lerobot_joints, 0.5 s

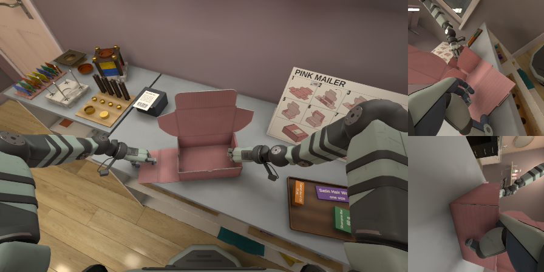R joints 99 21 7 94 -41 5 -129, 511 -128 34, 59 10 -80, -10 99 5, 4, tips 15 32 103, 20 47 104, 4 48 103, -10 49 102. L joints 91 39 24 73 -19 -40 -109, 479 235 4, 2 -16 -99, -9 98 -16, 33, tips 13 -8 91, 13 -69 91, 5 -37 63, -8 -34 55. Torso joints 767. Base. Head 0 54. Camera 122 3 710, 58 0 -81, 0 -100 0
{"right_j1.pos": 99.3, "right_j2.pos": 21.4, "right_j3.pos": 7.2, "right_j4.pos": 94.3, "right_j5.pos": -41.4, "right_j6.pos": 5.4, "right_j7.pos": -128.8, "right_grip.pos": 5, "right_thumb_x.pos": 15.0, "right_thumb_y.pos": 31.5, "right_thumb_z.pos": 102.8, "right_index_x.pos": 19.7, "right_index_y.pos": 47.2, "right_index_z.pos": 104.0, "right_middle_x.pos": 3.9, "right_middle_y.pos": 48.5, "right_middle_z.pos": 103.0, "right_ring_x.pos": -10.1, "right_ring_y.pos": 48.9, "right_ring_z.pos": 101.7, "left_j1.pos": 90.8, "left_j2.pos": 39.5, "left_j3.pos": 24.5, "left_j4.pos": 73.5, "left_j5.pos": -19.3, "left_j6.pos": -39.8, "left_j7.pos": -109.1, "left_grip.pos": 40, "left_thumb_x.pos": 12.7, "left_thumb_y.pos": -7.8, "left_thumb_z.pos": 91.0, "left_index_x.pos": 12.7, "left_index_y.pos": -69.2, "left_index_z.pos": 91.5, "left_middle_x.pos": 4.8, "left_middle_y.pos": -36.7, "left_middle_z.pos": 62.7, "left_ring_x.pos": -8.4, "left_ring_y.pos": -34.0, "left_ring_z.pos": 55.3, "t1.pos": 766.8, "forward.pos": 0.0, "left.pos": 0.0, "turn_left.pos": 0.0, "pan.pos": 0.0, "tilt.pos": 54.4}

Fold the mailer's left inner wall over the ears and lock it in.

{"right_j1.pos": 96.9, "right_j2.pos": 21.3, "right_j3.pos": 7.6, "right_j4.pos": 91.9, "right_j5.pos": -41.8, "right_j6.pos": 4.8, "right_j7.pos": -129.1, "right_grip.pos": 0, "right_thumb_x.pos": 16.7, "right_thumb_y.pos": 57.5, "right_thumb_z.pos": 89.4, "right_index_x.pos": 17.1, "right_index_y.pos": 32.9, "right_index_z.pos": 96.7, "right_middle_x.pos": 4.1, "right_middle_y.pos": 43.5, "right_middle_z.pos": 100.8, "right_ring_x.pos": -10.0, "right_ring_y.pos": 46.1, "right_ring_z.pos": 100.6, "left_j1.pos": 93.9, "left_j2.pos": 39.3, "left_j3.pos": 24.1, "left_j4.pos": 76.6, "left_j5.pos": -18.8, "left_j6.pos": -39.3, "left_j7.pos": -108.3, "left_grip.pos": 23, "left_thumb_x.pos": 12.6, "left_thumb_y.pos": -12.3, "left_thumb_z.pos": 89.7, "left_index_x.pos": 13.2, "left_index_y.pos": -69.5, "left_index_z.pos": 91.8, "left_middle_x.pos": 4.8, "left_middle_y.pos": -36.7, "left_middle_z.pos": 62.8, "left_ring_x.pos": -8.4, "left_ring_y.pos": -34.0, "left_ring_z.pos": 55.4, "t1.pos": 765.7, "forward.pos": 0.0, "left.pos": 0.0, "turn_left.pos": 0.0, "pan.pos": 0.0, "tilt.pos": 54.4}
